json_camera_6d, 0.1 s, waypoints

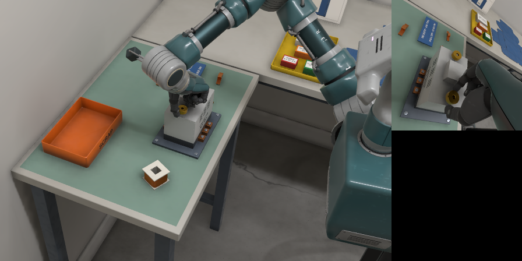R -31 -57 1256, -8 70 71, 59 -55 60, 17, tips 16 23 125, 16 66 125, 6 43 74, -10 40 66, -22 40 59. Base. Camera 977, 7 -70 -71
{"arm": {"position": [-0.031, -0.057, 1.256], "rotation": [-0.805, -0.465, 0.368, 0.589, -0.545, 0.597], "gripper": 0.017, "thumb": [0.016, 0.023, 0.125], "index": [0.016, 0.066, 0.125], "middle": [0.006, 0.043, 0.074], "ring": [-0.010, 0.040, 0.066], "little": [-0.022, 0.040, 0.059]}, "base": [0.000, 0.000, 0.000]}

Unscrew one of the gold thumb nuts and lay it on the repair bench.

{"arm": {"position": [-0.030, -0.056, 1.257], "rotation": [-0.803, -0.464, 0.374, 0.591, -0.542, 0.598], "gripper": 0.019, "thumb": [0.015, 0.023, 0.124], "index": [0.014, 0.072, 0.125], "middle": [0.007, 0.044, 0.073], "ring": [-0.010, 0.040, 0.066], "little": [-0.022, 0.040, 0.059]}, "base": [0.000, 0.000, 0.000]}
